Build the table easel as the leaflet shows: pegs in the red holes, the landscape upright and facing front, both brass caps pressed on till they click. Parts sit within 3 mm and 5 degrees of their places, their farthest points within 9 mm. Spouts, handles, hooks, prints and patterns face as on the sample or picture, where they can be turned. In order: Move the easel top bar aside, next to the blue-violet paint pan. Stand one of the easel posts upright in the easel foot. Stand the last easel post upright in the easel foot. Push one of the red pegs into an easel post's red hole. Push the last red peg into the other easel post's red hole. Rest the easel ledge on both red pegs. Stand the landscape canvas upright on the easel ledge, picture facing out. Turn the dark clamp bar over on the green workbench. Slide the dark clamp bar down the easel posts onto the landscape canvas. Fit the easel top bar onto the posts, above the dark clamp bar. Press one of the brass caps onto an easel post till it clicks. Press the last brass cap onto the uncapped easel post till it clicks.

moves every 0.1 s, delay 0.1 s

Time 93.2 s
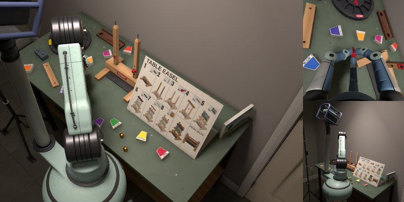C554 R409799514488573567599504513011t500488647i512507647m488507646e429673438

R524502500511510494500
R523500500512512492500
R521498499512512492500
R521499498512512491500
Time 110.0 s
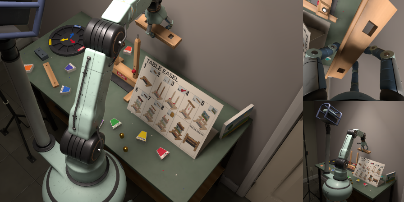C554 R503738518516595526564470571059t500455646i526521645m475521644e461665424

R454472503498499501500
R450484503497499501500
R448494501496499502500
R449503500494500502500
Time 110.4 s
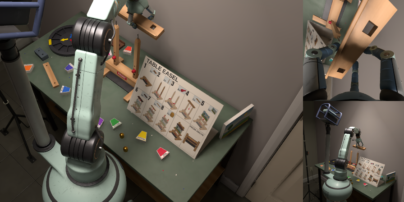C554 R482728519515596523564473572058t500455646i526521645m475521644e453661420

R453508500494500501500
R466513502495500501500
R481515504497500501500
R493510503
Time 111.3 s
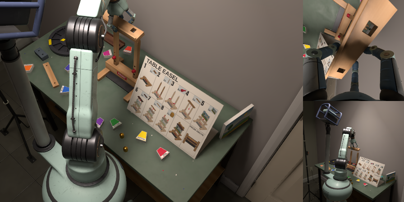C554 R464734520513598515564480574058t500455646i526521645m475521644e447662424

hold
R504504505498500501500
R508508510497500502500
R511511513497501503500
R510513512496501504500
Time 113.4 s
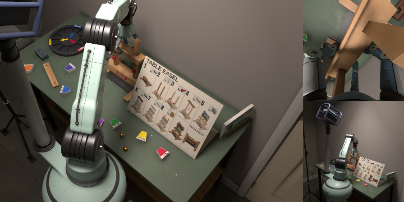C554 R466775521496600495566506575058t500455646i526521645m475521644e454681444

R497530497501499499500
R498525497
R499516498
R499510499
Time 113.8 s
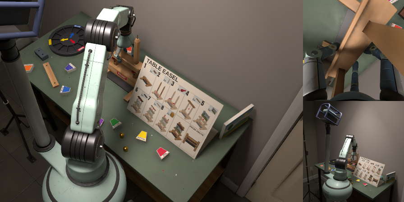C554 R464788520497600496565505576058t500455646i525521645m475521644e454684447

R499507499
R500505499
R500502500
hold
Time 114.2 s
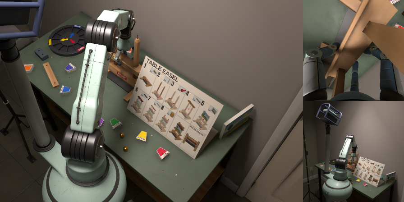C554 R464792520497600496565505576058t500455646i525521645m475521644e454685448

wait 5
R500501500t500511498i495493498m505494498
Rt500501500i499500500m501500500
Rt500498500i502501500m498501500
Rt500496500i504502500m496502500
Rt500490500i516506501m484506501
Rt500486500i523509501m477507501
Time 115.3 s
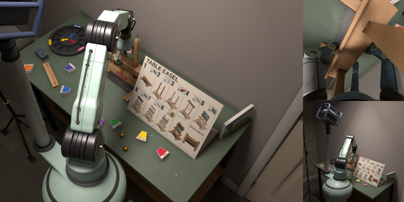C554 R464792520497600496565505576065t500451647i528524645m472524645e454685448

Rt500493500i518504501m483504501
Rt500501500i509501501m491501501
hold
Ri500499500
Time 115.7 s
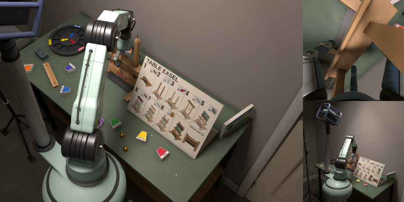C554 R464792520497600496565505576096t500443647i548529646m453528646e454685448

Ri500499500
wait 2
R501489501t500511500i490494500m510494500
R502476502501500499500
R503462503502500498500t500510500i490494500m510494500
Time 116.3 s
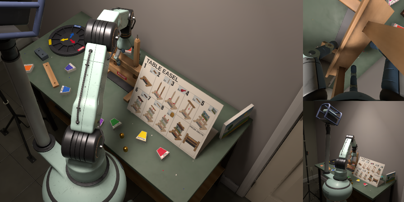C554 R464789520497600496565505576084t500451647i543525647m457525647e454685447

R503453503502500498500t500507500i490494500m510494500
R503448504502500498500t500498500i490494500m510494500
R504447504502500498500t500505499i495497499m505497499
R504445504502500498500t500505500i497498500m503498500
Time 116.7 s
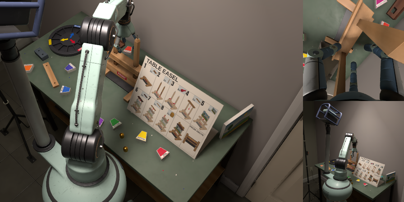C554 R466768522500600500565500576062t500456647i531518647m469519647e452678441

R505445504503499498500t500503499i496497499m504497499
R510449501506494497500t500508498i487492496m513492496
R515452498509489496500t500505500i499499500m501499500
R520459493510486495500t500503501
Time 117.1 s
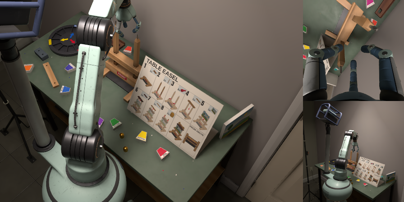C554 R469745523504600508560492579044t500464645i523513644m477514645e452671435

R524466489509485494500i504503502m496503502
R529472485508484493500t500504499i494497499m506497499
R535480481508485492500t500501500i501500500m499500500
R541491475506487492500t500501500
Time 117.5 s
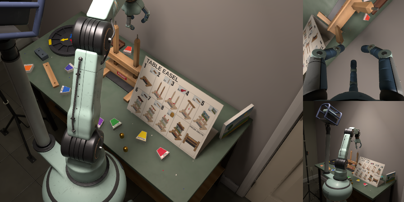C554 R481731518509597523539476589044t500467646i524514646m476514646e453662422

R545501471503488492500i504502501m496502501
R546511471500490493500
R545516472499492494500
R543519472498492494500
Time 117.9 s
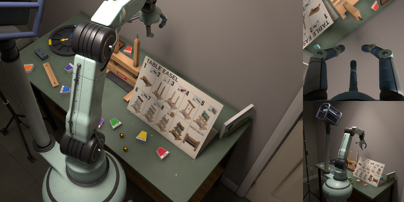C554 R500732507514595529521469593049t500467646i528516646m472516647e456657411

R544520471497492494500
R543519473497492494500
R544519473497491494500
R545519473496490494500
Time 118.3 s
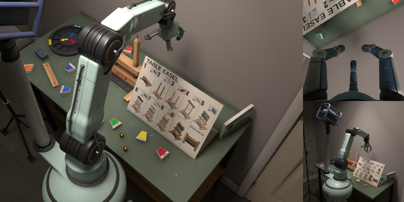C554 R520740495518594528506471595049t500467646i528516647m472516647e461657408

R546519473496490494500
R545517474495490495500
R545516473494489496500
R545516471494489496500
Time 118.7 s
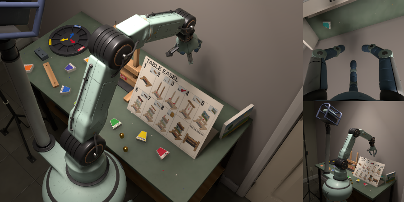C554 R540748483521595525489477597049t500467646i528516647m472516647e468659408

R544516469494489497500
R543516468493489499500
R541516468493489500500
R541518469493489501500
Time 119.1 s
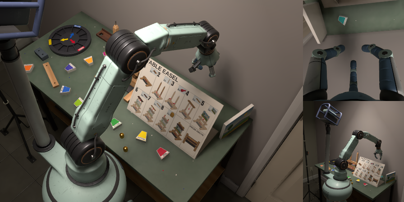C554 R559755469519596520471486595049t500467646i528516647m472516647e479665409

R541521468492489502500
R539524469492489503500
R537527470492490504500
R535532470493490505500
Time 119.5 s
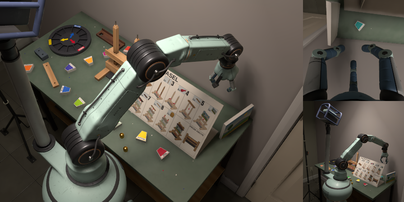C554 R576765455512599511456495590049t500467646i528516647m472516647e494675409

R532534472493490505500
R529537472494491505500
R523536476495493504500
R514531483496495503500
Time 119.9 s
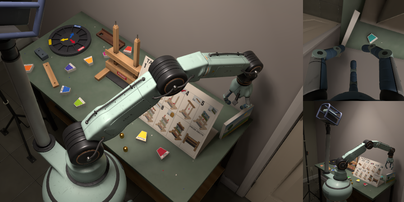C554 R590780443502600503444499583049t500467646i528516647m472516647e509692409

R507524490498497501500
R503514496499498500500
R501505499
hold
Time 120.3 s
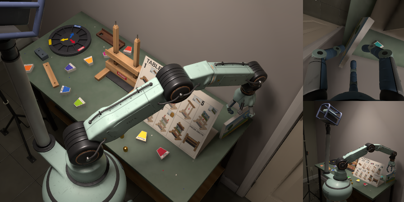C554 R593789439500600500440500580049t500467646i528516647m472516647e515701408

hold
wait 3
R500506500
R499512500
R499514501499500501500
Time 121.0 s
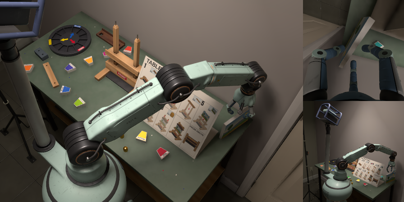C554 R593790439500600500440500580049t500467646i528516647m472516647e515702408

R500514501
R500513500
R500510500
R500506500
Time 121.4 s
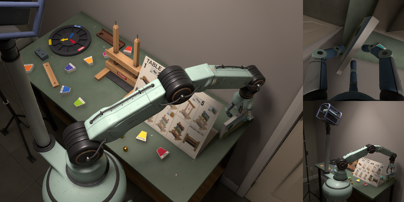C554 R593796439499600499440500580049t500467646i528516647m472516647e516705409

hold
hold
Rt500505500i495497500m505497500
Rt500511500i490494500m510494500
Rt500511500i489494500m511494500
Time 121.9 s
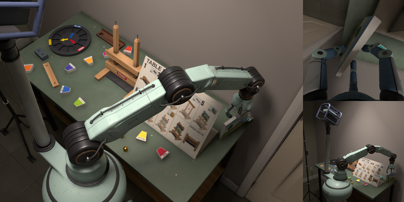C554 R593797439499600499440500580047t500468646i527515647m473515647e517705409

Rt500511500i490494500m510494500
Rt500502499i496498498m504498498
Rt500508496i489494494m511494494
Rt500514493i483490489m518489489
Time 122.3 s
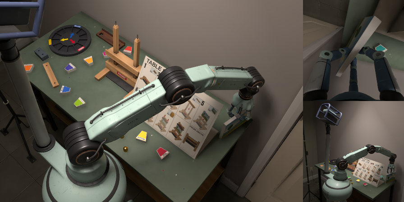C554 R593797439499600499440500580023t500480647i516510647m484510647e517705409

Rt500518492i482488489m518488489
Rt500518491i488489492m511490492
Rt500517492i489490492m512490492
Ri489490492
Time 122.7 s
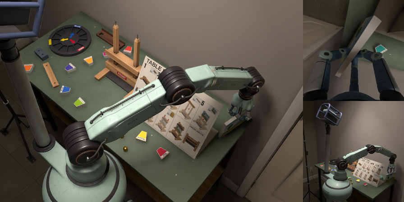C554 R593798439499600499440500580010t500481645i507508642m493508642e517705409

hold
hold
R500489499500501500500
R500478499501503500500
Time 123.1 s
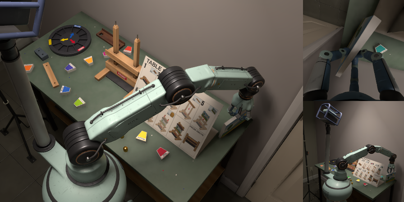C554 R593798439499600499440500580010t500481645i507508642m494508642e517705409

R500474496501508499500
R499474493502514499500t500516492m510490492
R499475493503517498500
R499477495503517498500
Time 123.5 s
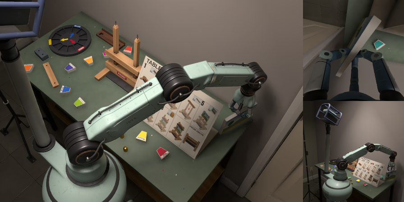C554 R592788437500600501450499587010t500481645i507508642m494508642e514699407

R499478498503517498500
R499477500503518498500
R498474503504518497500
R497471506504517496500
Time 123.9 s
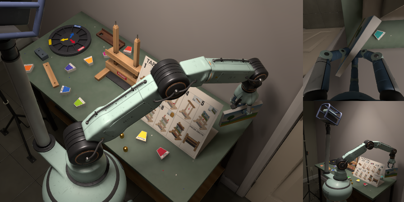C554 R592777436505600505475496597010t500481645i506508642m494508642e511691405

R496465510505516496500
R493459513506516495500
R490455511506514496500
R487450507506511496500
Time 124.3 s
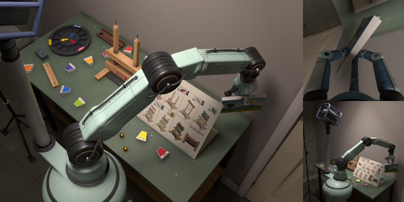C554 R591763440513599510500490599010t500481645i506508642m494508642e503681404

R484450501505509497500
R480450496504507499500
R477453493504506500500
R473455490503506500500
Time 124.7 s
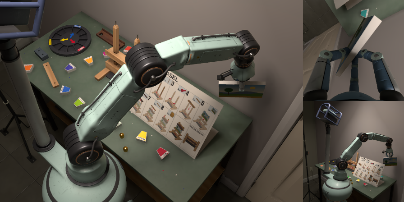C554 R584741442520597515514482597010t500481645i506508642m494508642e491669400

R468461485501506501500
R463469482499506503500
R459481479497507505500
R456494477495508506500
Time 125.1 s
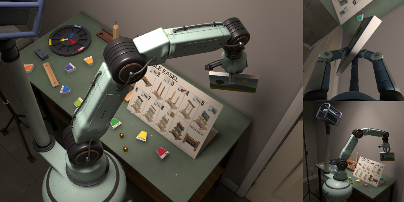C554 R570724436520597516523480595010t500481645i506508642m494508642e477659394

R456509477493508508500
R459520479492508509500
R463528483493507510500
R467530488494506510500
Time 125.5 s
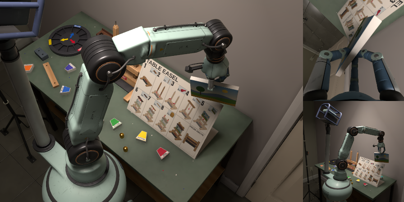C554 R551726425512599505536491593010t500481645i506508642m494508642e464653390

R474527493495504509500
R483519496497503507500
R491511498
hold
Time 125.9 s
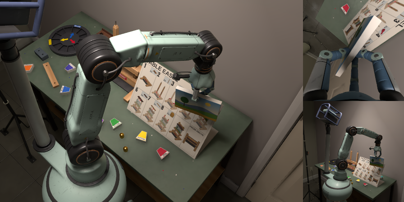C554 R539738421499600498543502590010t500481645i506508642m494508642e462652389

R500500500500500501500t500515493i490490493m509489492
hold
hold
Rm510490492
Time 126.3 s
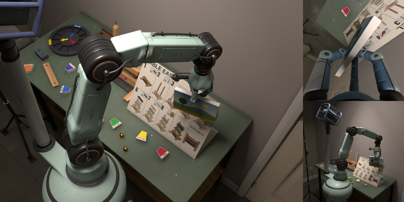C554 R539738421498600497544503590010t500481646i506508642m494507642e463652390

B500502500
Ri491491493m509491493 B500504500
B500507500
B500510500
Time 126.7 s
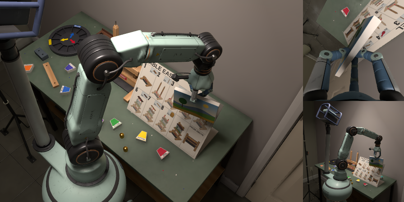C554 R538738421498600497544503590010t500481646i506508642m494507642e462652390

B500513500
B500516500
B500519500
B500522500
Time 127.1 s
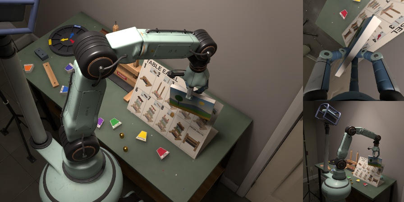C554 R534738425498600497544503590010t500481646i506508642m494508642e458652394

B499524500
B499526500
B500528500
B500530500
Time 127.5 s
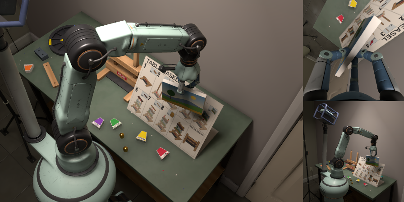C554 R526738432498600497544503590010t500481646i506508642m494508642e450652400

B500532500
B500533500
B500535500
B500537500
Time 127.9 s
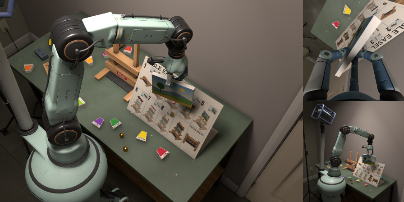C554 R516738441498600497544503590010t500481646i506508642m494508642e440652410

B499538500
B499538500
B500538499
B500538499
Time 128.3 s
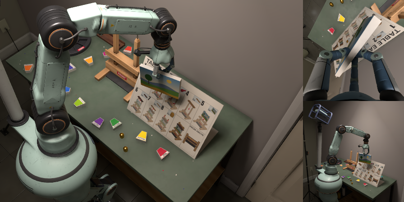C554 R503738452498600497544503590010t500481646i506508642m494508642e427652420

B500539500
B500539500
B499539500
B499539500
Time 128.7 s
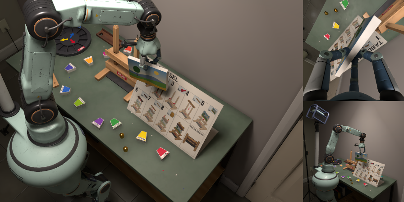C554 R491738463498600497544503590010t500481646i506508642m494508642e415652432

B500537500
B500536500
B500535500
B500534500
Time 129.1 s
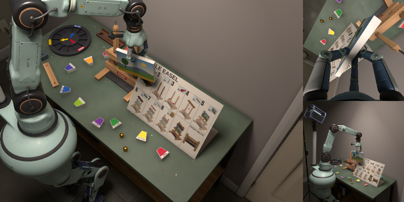C554 R478738474498600497544503590010t500481646i506508642m494508642e402652443

B500532500
B499530500
B499528500
B500526500
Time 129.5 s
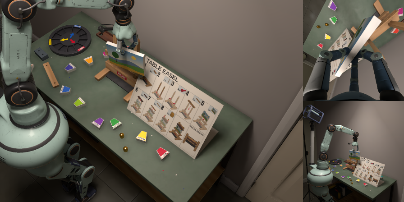C554 R467738484498600497544503590010t500481646i506508642m494508642e391652452

B500524500
B500521500
B500519500
B500516500
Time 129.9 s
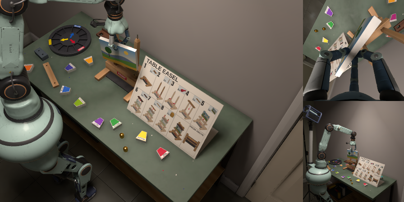C554 R459738491498600497544503590010t500481646i506508642m494508642e384652459

B500513500
B500510500
B500507500
B500504500
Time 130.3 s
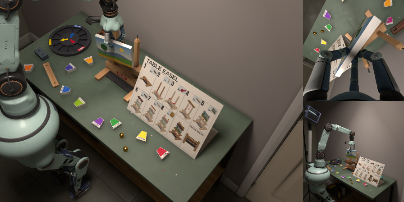C554 R455738495498600497544503590010t500481646i506508642m494508642e379652463

hold
hold
R501502503501502498500
R502505508502504496500
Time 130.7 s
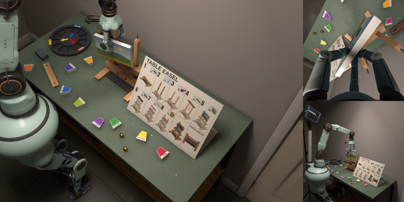C554 R454738495498600497544503590010t500481646i506508642m494508642e378652464

R502509514503506494500
R503514520504509494500
R504519524502512498500
R504523526499513503500
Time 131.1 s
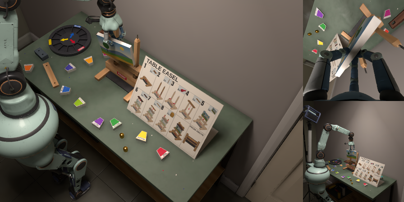C554 R455743501505600501552496585010t500481646i506508642m494508642e378652464

R506522524497511506500
R507519520497508506500
R508514516498504504500
R509511513
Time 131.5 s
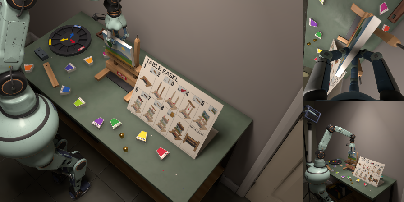C554 R457752511499600497565503576010t500481646i506508642m494507642e388658472

R506506507
hold
hold
R500499499
